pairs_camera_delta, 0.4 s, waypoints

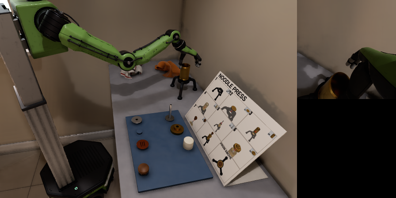R 243 -203 1172, 8 80 59, 98 -17 10, 86, tips 13 -5 123, 21 96 126, 4 95 125, -13 96 121. Base. Camera 701, 0 -81 -58

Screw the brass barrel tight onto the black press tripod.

position x=+10 y=-19 z=+28 rotation rx=-0.2 ry=-3.4 rz=-2.1 grip=-12 thumb thumb_x=+3 thumb_y=+6 thumb_z=+2 index index_x=+0 index_y=+0 index_z=+0 middle middle_x=+0 middle_y=+0 middle_z=+0 ring ring_x=+0 ring_y=+0 ring_z=+0 | base forward=+0 left=+0 turn_left=+0.0
